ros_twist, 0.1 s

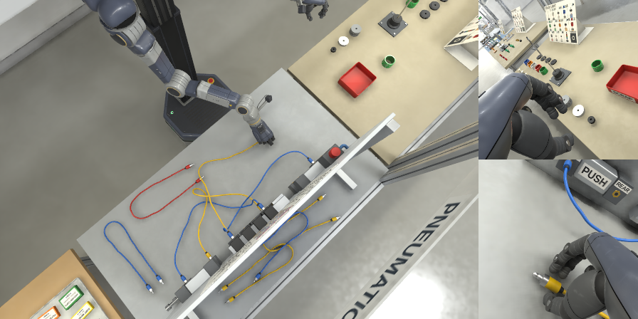R 608 9 857, 5 14 -99, 99 -11 3, 27, tips 15 26 124, 24 68 126, 6 68 125, -10 41 66, -22 39 60. L 407 458 1112, 17 14 -97, -44 -87 -21, 27, tips 15 -26 125, 23 -68 126, 6 -68 125, -10 -40 66, -21 -39 59. Base. Camera 840 -382 2173, -17 16 -97, 68 74 0

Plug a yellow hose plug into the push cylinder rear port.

right_twist: {linear: {x: -0.006, y: -0.003, z: -0.008}, angular: {x: 0.00, y: 0.00, z: 0.00}}
right_gripper: {position: 0.027}
right_thumb: {thumb_x: 0.000, thumb_y: 0.000, thumb_z: 0.000}
right_index: {index_x: 0.000, index_y: 0.000, index_z: 0.000}
right_middle: {middle_x: 0.000, middle_y: 0.000, middle_z: 0.000}
right_ring: {ring_x: 0.000, ring_y: 0.000, ring_z: 0.000}
right_little: {little_x: 0.000, little_y: 0.000, little_z: 0.000}
left_twist: {linear: {x: 0.000, y: 0.000, z: 0.000}, angular: {x: 0.00, y: 0.00, z: 0.00}}
left_gripper: {position: 0.027}
left_thumb: {thumb_x: 0.000, thumb_y: 0.000, thumb_z: 0.000}
left_index: {index_x: 0.000, index_y: 0.000, index_z: 0.000}
left_middle: {middle_x: 0.000, middle_y: 0.000, middle_z: 0.000}
left_ring: {ring_x: 0.000, ring_y: 0.000, ring_z: 0.000}
left_little: {little_x: 0.000, little_y: 0.000, little_z: 0.000}
cmd_vel: {linear: {x: 0.000, y: 0.000}, angular: {z: 0.00}}
